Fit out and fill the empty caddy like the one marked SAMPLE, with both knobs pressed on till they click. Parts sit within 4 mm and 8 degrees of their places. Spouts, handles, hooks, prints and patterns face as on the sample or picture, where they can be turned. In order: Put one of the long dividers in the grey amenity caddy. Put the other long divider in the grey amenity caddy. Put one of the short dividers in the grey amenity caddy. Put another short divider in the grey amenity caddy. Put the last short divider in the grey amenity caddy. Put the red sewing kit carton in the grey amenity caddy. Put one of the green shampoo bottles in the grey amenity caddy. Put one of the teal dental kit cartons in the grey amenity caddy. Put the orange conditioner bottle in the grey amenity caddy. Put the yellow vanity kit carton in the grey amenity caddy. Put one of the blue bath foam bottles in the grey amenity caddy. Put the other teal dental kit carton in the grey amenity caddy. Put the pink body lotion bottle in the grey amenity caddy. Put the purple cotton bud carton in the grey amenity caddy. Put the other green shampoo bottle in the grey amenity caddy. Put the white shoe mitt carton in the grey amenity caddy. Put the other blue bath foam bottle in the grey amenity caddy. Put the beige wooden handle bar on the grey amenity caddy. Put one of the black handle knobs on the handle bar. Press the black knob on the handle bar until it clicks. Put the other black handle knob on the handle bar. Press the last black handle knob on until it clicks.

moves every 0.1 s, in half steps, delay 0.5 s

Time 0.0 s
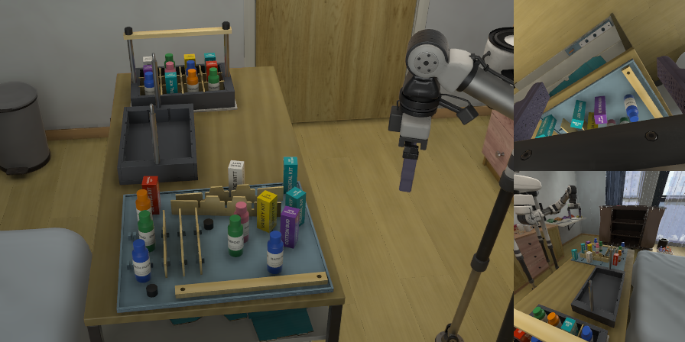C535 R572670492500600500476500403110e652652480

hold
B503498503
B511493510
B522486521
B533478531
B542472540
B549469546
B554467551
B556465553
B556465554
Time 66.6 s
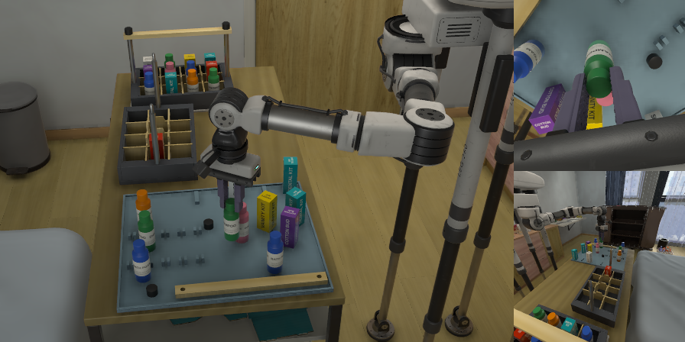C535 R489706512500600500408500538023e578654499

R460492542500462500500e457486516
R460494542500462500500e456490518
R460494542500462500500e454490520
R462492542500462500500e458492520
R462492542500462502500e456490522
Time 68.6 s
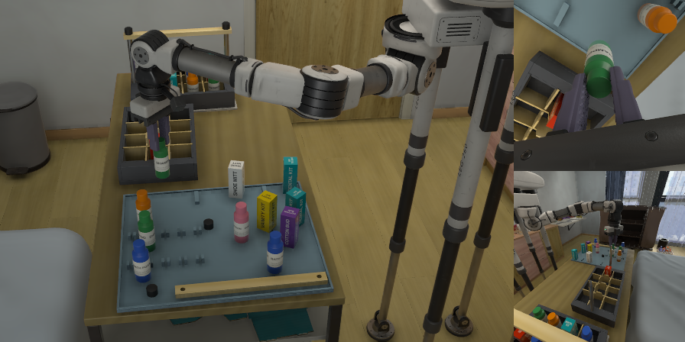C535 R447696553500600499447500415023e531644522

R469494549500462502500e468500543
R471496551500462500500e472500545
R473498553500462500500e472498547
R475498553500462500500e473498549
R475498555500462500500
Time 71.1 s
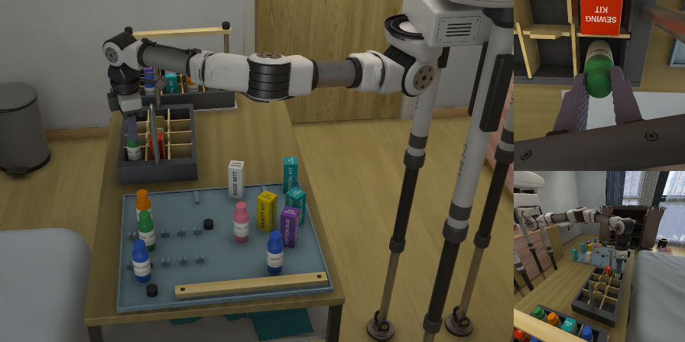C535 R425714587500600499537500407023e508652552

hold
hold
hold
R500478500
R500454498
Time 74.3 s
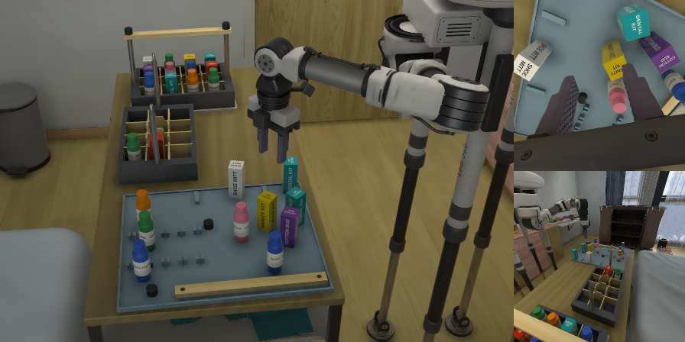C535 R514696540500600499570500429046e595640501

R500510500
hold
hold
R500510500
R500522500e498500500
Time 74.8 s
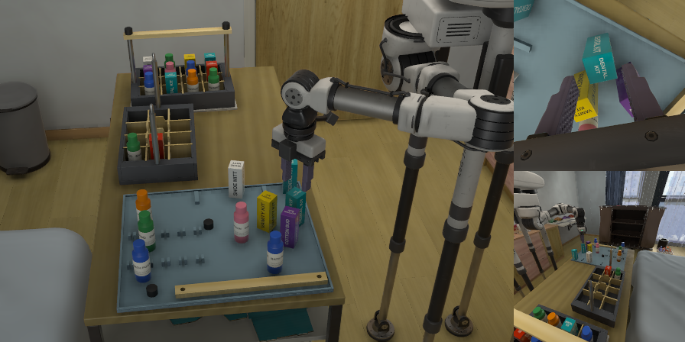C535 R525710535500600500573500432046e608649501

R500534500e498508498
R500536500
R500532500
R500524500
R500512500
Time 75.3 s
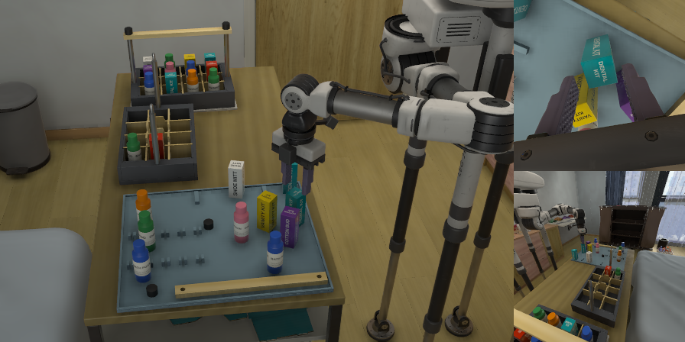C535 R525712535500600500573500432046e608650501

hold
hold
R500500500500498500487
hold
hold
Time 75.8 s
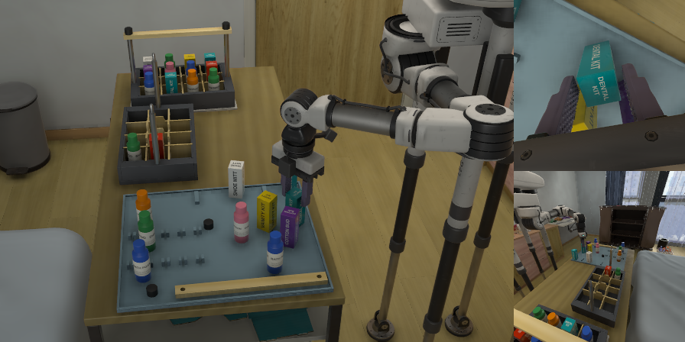C535 R525720535500600500573500432046e607653500

hold
hold
hold
R500488500
R500470500
R496448502500504500500
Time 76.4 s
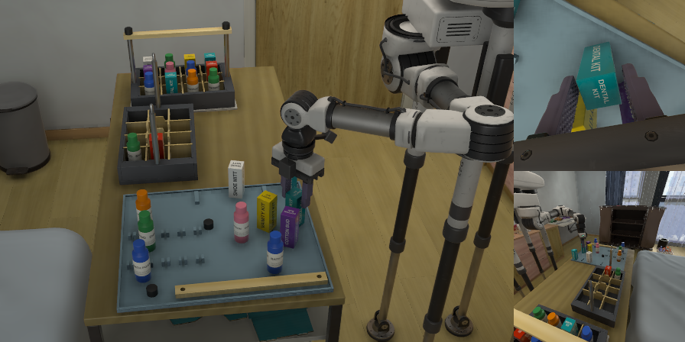C535 R525721535500600500574500433041e607654500

R491430507500510500500
R481428516498520500500e476462502
R470440527500530500500e458468500
R463454534500536500500
R461466536500538500500
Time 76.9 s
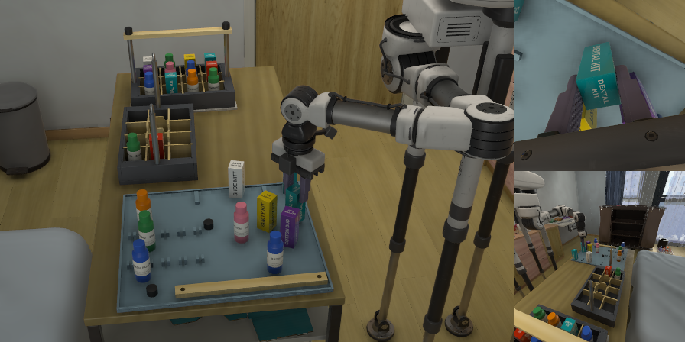C535 R525717535500600500574500432033e607652500

R461472536500538500500
R459478534500538500500
R459482534500540500500
R459484534500540500500e438494506
R461486536500538500500e444494505
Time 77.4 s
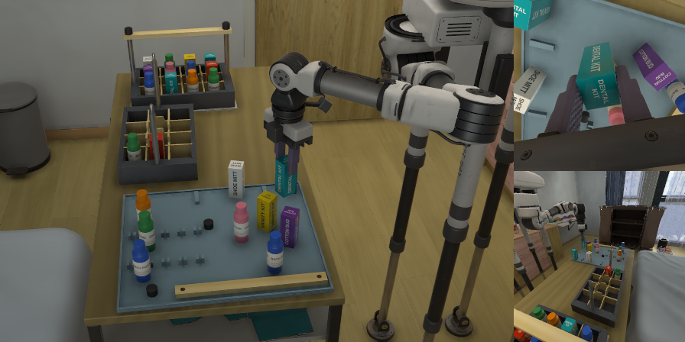C535 R518701541500600499556500417033e600645500

R461488534500538500500e442498508
R459490534500540500500e441500510
R457492534500540500500
R457492534500538500500
R459494534500538500500
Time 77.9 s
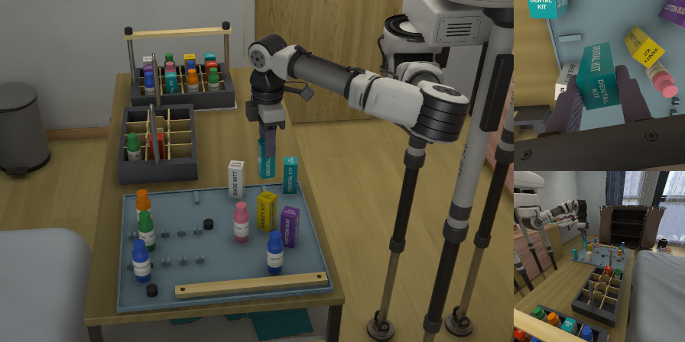C535 R507696549500600499524499403033e584644500

R459496534500540500500
R459496534500540500500
R457498534500538502500e450502519
R457498534500538502500e448500523
R457498534500540500500e450502523
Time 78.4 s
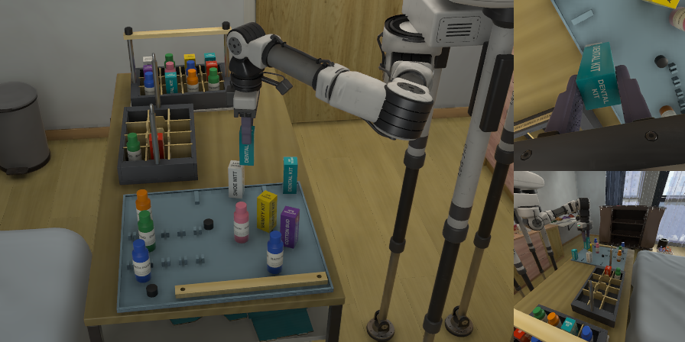C535 R496694558500600499489499401033e568644503

R457500534500540500500
R457502534500538500500
R459500534500538500500
R459500534500540500500
R457500534500540500500
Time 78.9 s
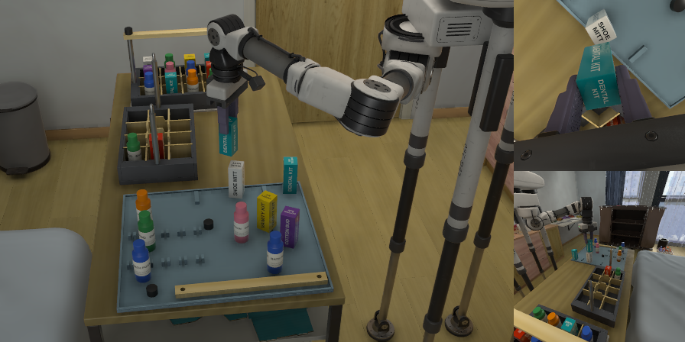C535 R485693567500600499454499411033e553645508

R455502534500538502500e457502532
R457504534500538502500e461498532
R457504534500538500500
R457504534500540500500
R457508534500540500500
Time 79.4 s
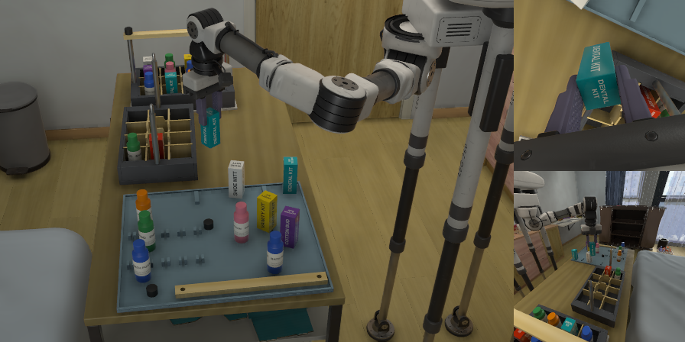C535 R474693576501600499426500433033e540647515

R459512534500538502500
R463518532500534502500
R468528527500528500500
R478534518500520500500
R489538509e493512507
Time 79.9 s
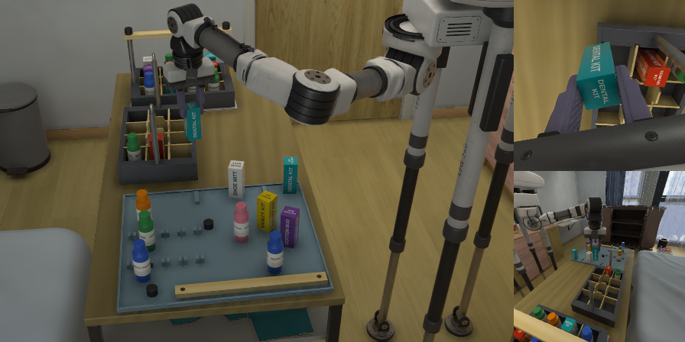C535 R463694584500600499407500463033e529648523

R496530502500504502500
R500516500
hold
hold
hold
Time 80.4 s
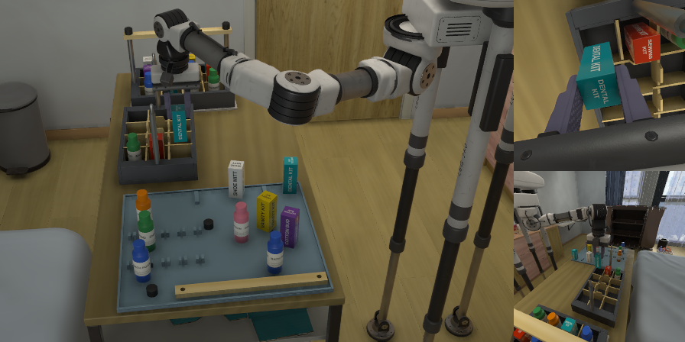C535 R454701591500600499401500487033e520653531

R500514498502498498500
R500532496
R498550496
R500556500
R500550502
R500540500e502512498
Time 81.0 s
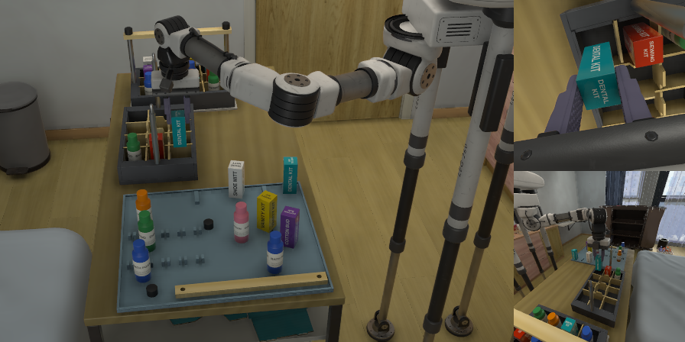C535 R454704591500600499401500488033e520654531

R500528500e498508496
R500518500500500500509
hold
hold
hold
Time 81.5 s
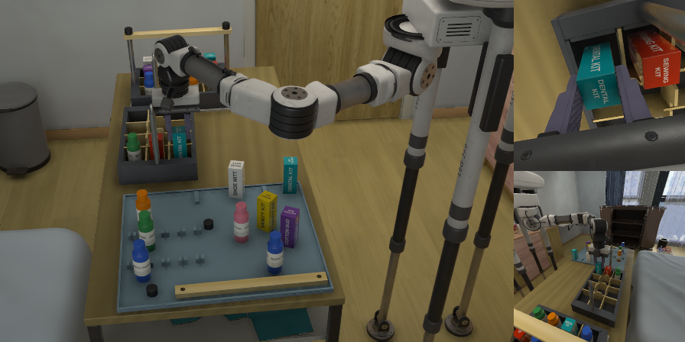C535 R454716591501600500401501487033e520661530

hold
hold
hold
hold
R500480500
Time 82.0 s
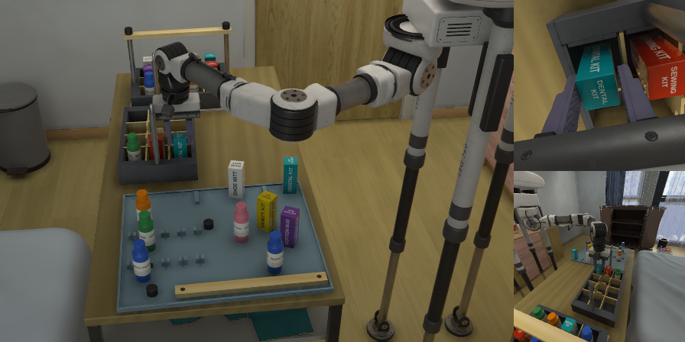C535 R454720591501600500401501487042e520662530

R500456498
R501432492
R502422480500500500495e509458493
R501428450e524458478
R500442418500498500500e533470467
R492458398e539482462
R484470391e533488469
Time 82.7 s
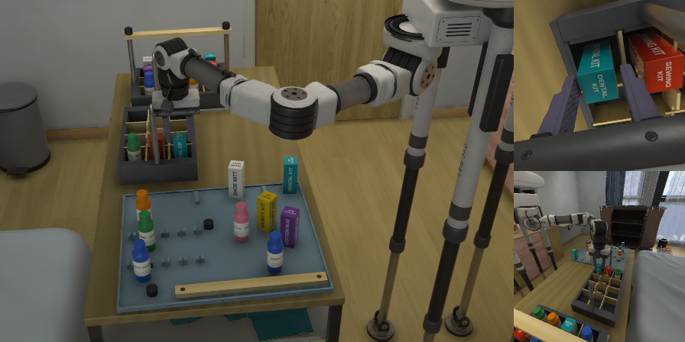C535 R454715591501600500401501487042e520661530

R474478392e524494478
R466484393e515496487
R461490391498498500500e509496493
R460496393e502498500
R458508398e494504505
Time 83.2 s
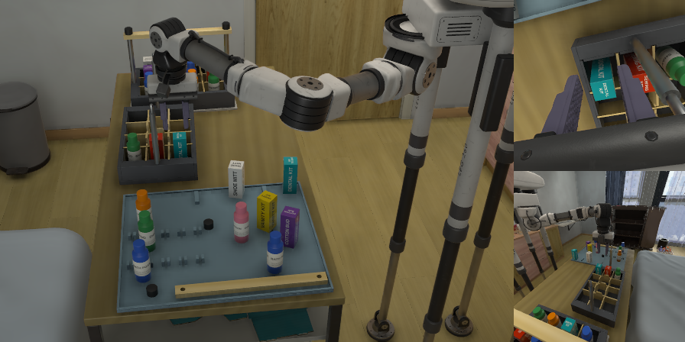C535 R454699575500600500401500486037e527652524

R461522407e491510507
R471546430e490520505
R482562460
R490560483
R495544494
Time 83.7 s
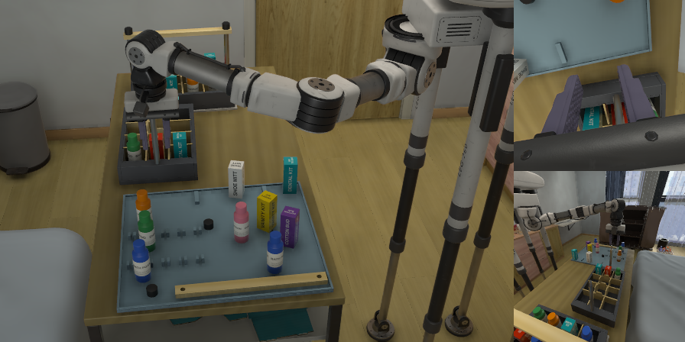C535 R446695547501600500401501486037e531651521

R500526500
hold
hold
hold
R500510500
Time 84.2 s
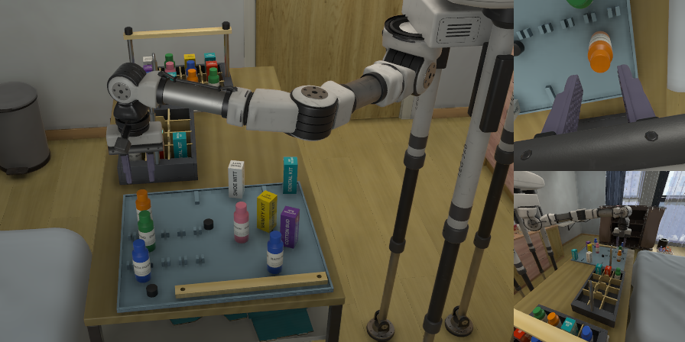C535 R440706531501600500401501486037e529657522

R500520500500498502500
R500530500
R500530500
R500528500
R500520500
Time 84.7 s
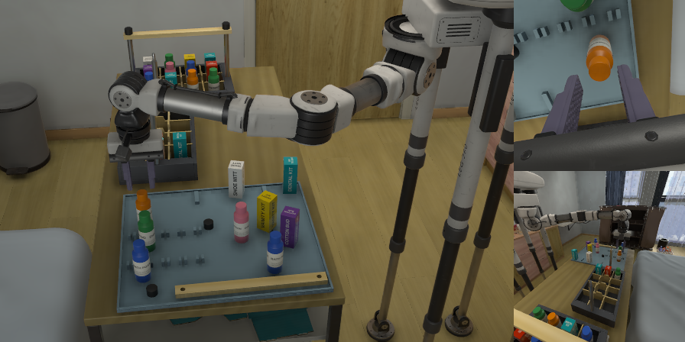C535 R440709531500600499401500486037e529659522

R500512500
hold
hold
R500498500500500500483
hold
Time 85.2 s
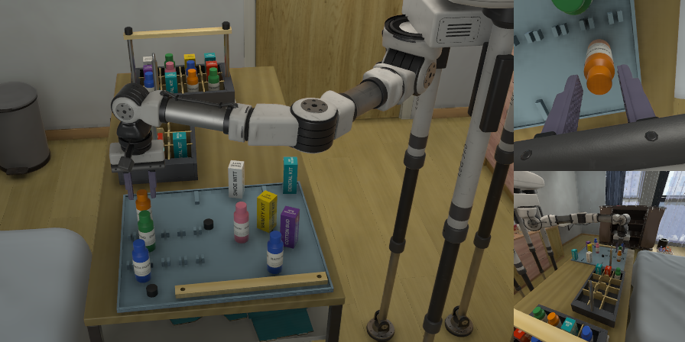C535 R440716531500600499401500485037e529663521

hold
hold
hold
hold
R500498500e500490500
R500480500
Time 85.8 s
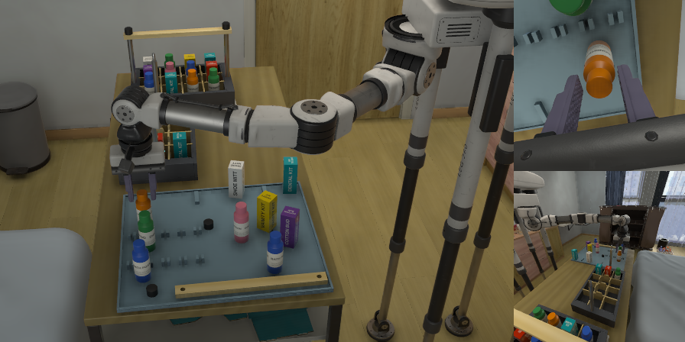C535 R440717531500600499401500485033e529663521

R500458502
R499434510500496500500
R496420522500488500500
R488422545500476500500e482458524
R484438564500468500500e473464533
R483456576500462500500e471474535
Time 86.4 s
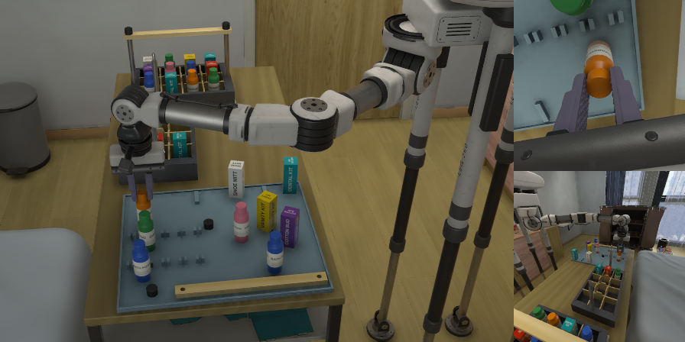C535 R440716531500600499401500485022e529662521

R483466578500460500500e475482535
R483474576502460500500e471484537
R483476576502460500500e472486539
R483480576500460500500e474484541
R483482576500462500500
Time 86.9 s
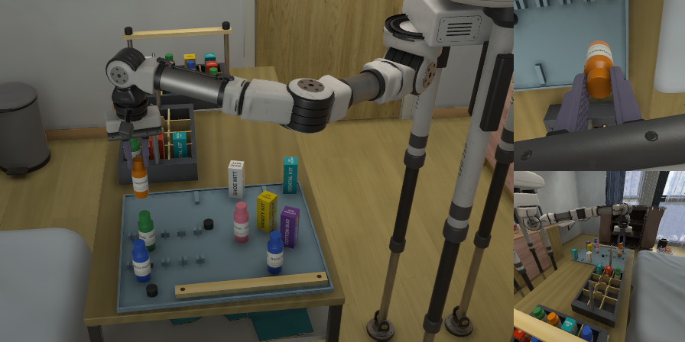C535 R438698540500600499405499470022e526653525

R483482576500462500500
R483482578500460500500
R485486578500460500500
R485492578500460500500
R485496578500460500500e475492555
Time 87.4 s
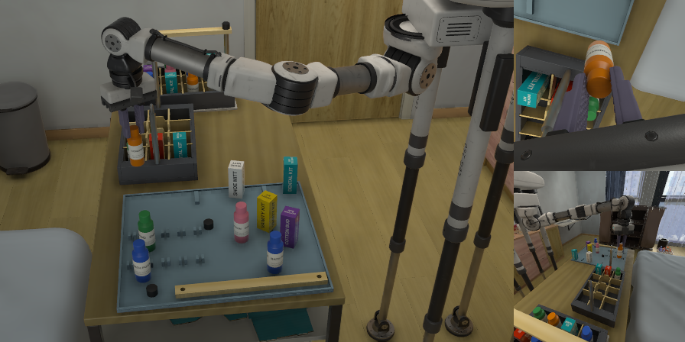C535 R433691559500600500421500438022e518648535

R486502580500460500500e479496554
R486510580500462500500e479500556
R485520576500462500500e479506556
R488534565500468500500
R491546551500474500500
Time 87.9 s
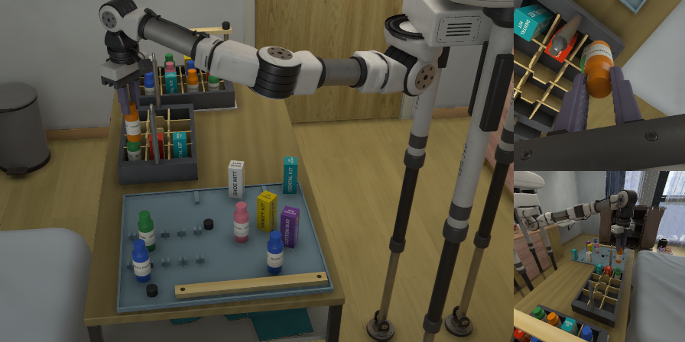C535 R428688579500600499448499415022e511647548

R495548529
R499540512500494502500
R500524502
hold
hold
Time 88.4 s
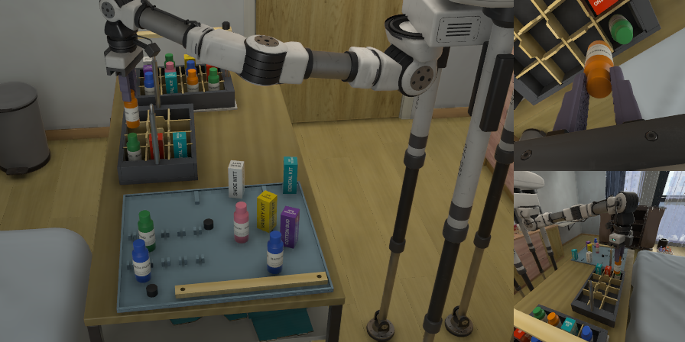C535 R424692599500600499479499402022e505648562

hold
hold
R500514500502500498500
R500532500
R500550500500502498500
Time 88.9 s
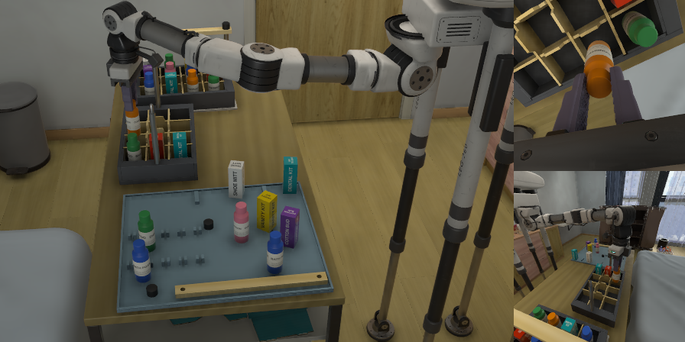C535 R424700603499600499486499401022e504652563

R500554498e498522496
R500550500e500516496
R500538500e503514494
R500526500
R500518498500500500510
hold
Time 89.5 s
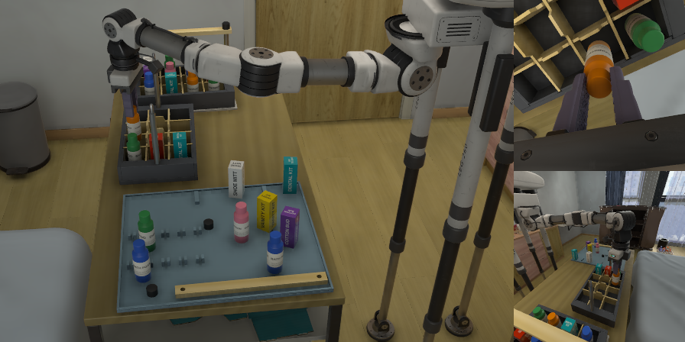C535 R424706603501600500486500401022e503656563

hold
R500502500
hold
hold
hold
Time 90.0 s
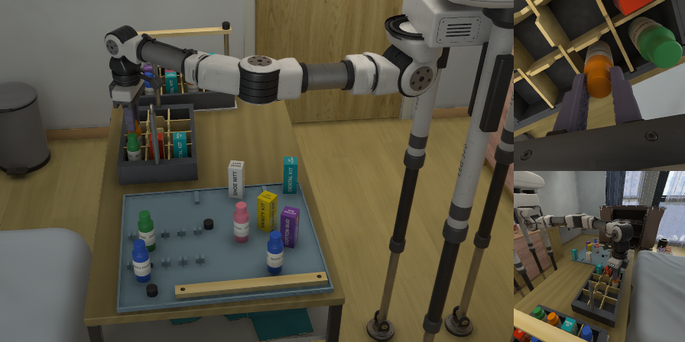C535 R423715603501600500485500401022e503659562

hold
R500478500
R502458500
R512444497
R525444490500502500513
R552454477500506500500
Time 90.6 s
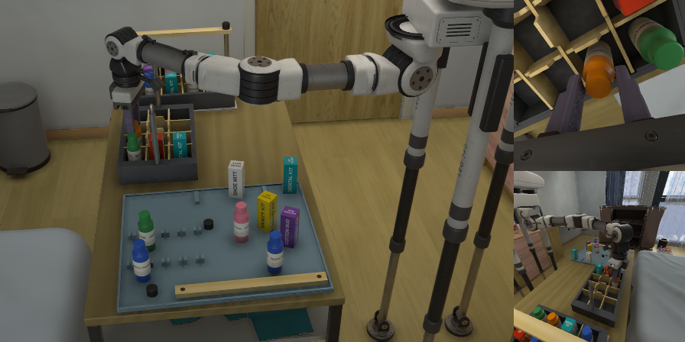C535 R424716603501600500485500401032e503660562

R579470466500508500500e541478406
R594482455500510500500e554480392
R600488448500510500500
R599492442500512498500
R594494435502512498500
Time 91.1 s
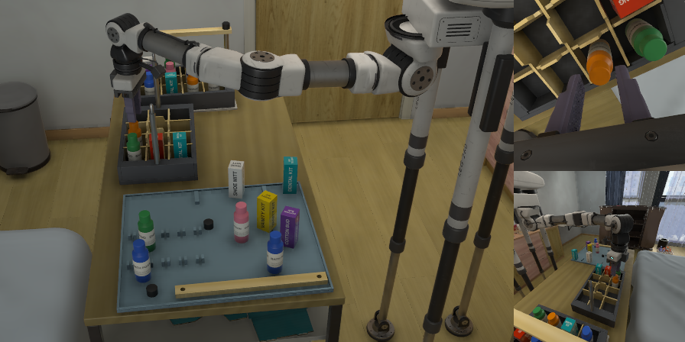C535 R426706602500600500485500401032e505655559

R589496427502512498500e576498412
R585496424500512498500
R583496422500512498500
R579498418500512498500
R578500414500512498500e592508435
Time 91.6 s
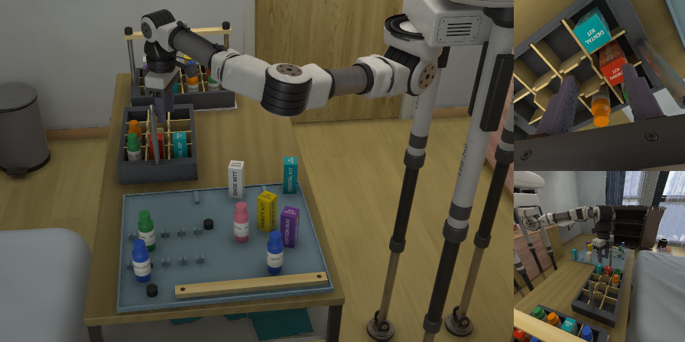C535 R449701591499600499476499403045e518652534

R576500414500512498500e595504443
R576498416500512500500e600508448
R576500416500512500500e604512454
R576502414500512498500e605510462
R574504415500512498500e604514470
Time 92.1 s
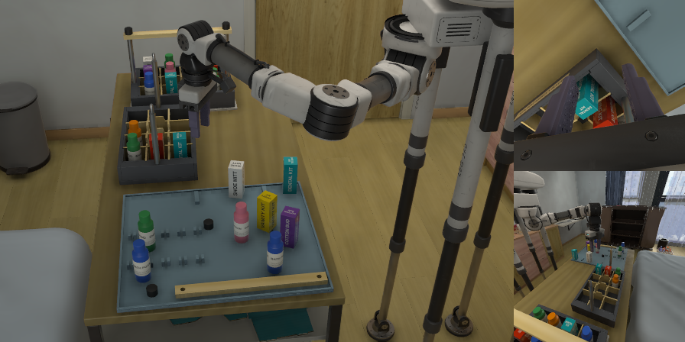C535 R471700572500600500466500406045e539653514

R572510417500512498500e604520476
R571518421500512500500e601524484
R556534436500510500500e583532490
R538546454500506498500e560530494
R520548476500504498500
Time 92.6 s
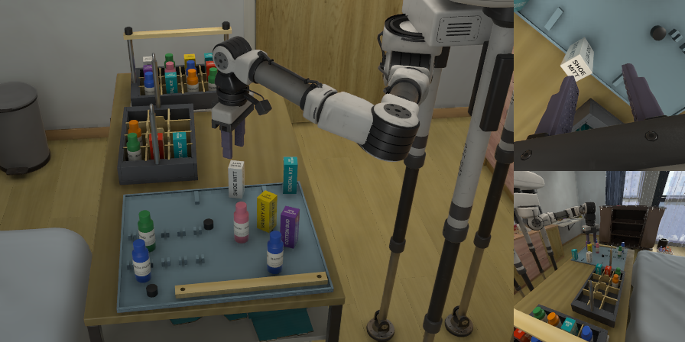C535 R492700550500600500456500410045e566655501

R507540491
R502524500
hold
hold
hold
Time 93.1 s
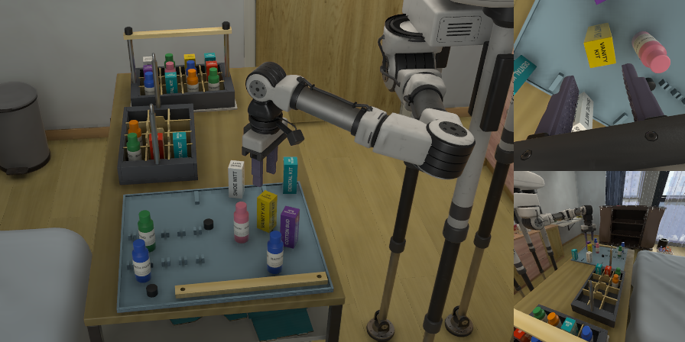C535 R508706533500600500448500415045e589662498

R498510500
R498524498498502500500
R498534498
R500536500
R500532500
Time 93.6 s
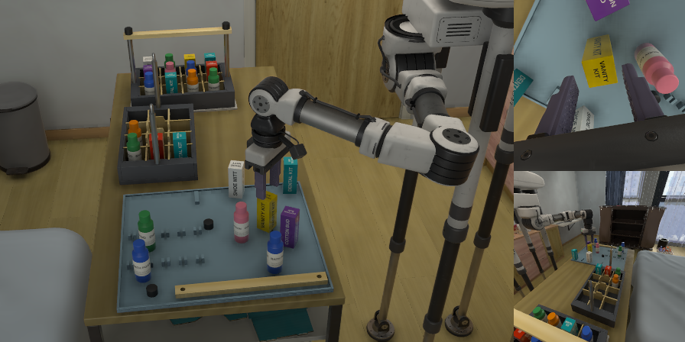C535 R509712531500600500447500415045e591665498

R500524500
R500512500
hold
R500500500
R500500500500500500487
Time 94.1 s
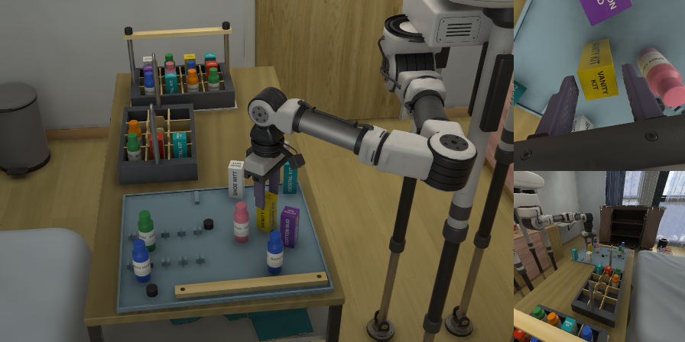C535 R509719531501600499446500416045e591668498

hold
hold
hold
R500490500
R500472500
R498448502500502502500
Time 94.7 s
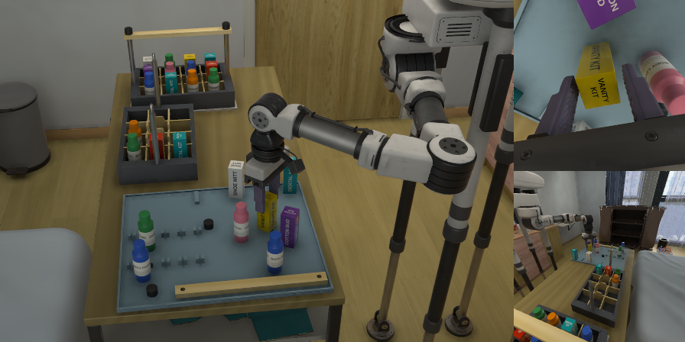C535 R509721531500600499446499416044e591670498

R495430507500504500500
R484420522500508500500
R468420543500514500500e450426505
R454430563500520500500e433408512
R445446576500524500500e417428518
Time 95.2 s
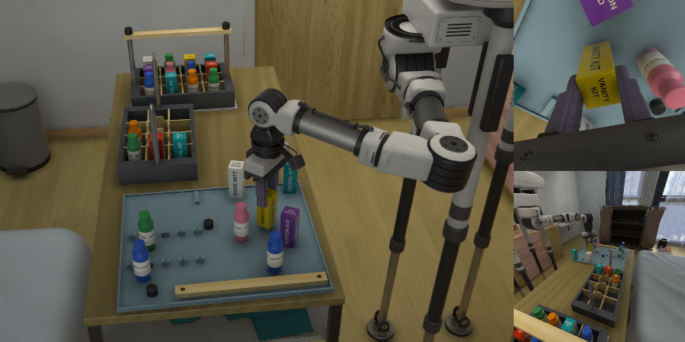C535 R509717531500600499446499416033e591669498

R440462584502528500500e404462523
R438474586502530500500
R436482588500530500500
R436486588500530500500
R436492588500530500500e402488548
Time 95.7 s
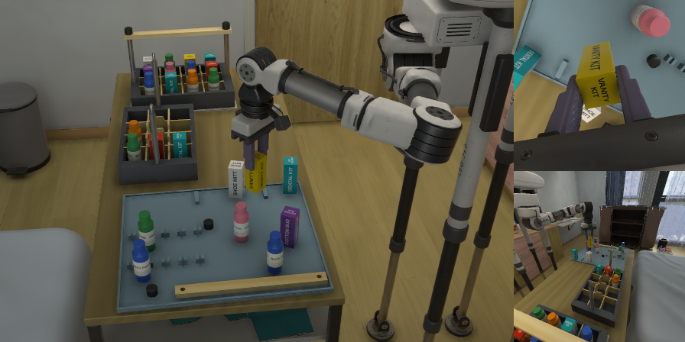C535 R501698541500600499437499423033e581654499

R436494588500528500500e407488553
R436496590500528502500e411492557
R436498590500530502500e414496563
R436502588500530500500e416500568
R436504588500530500500e422502572
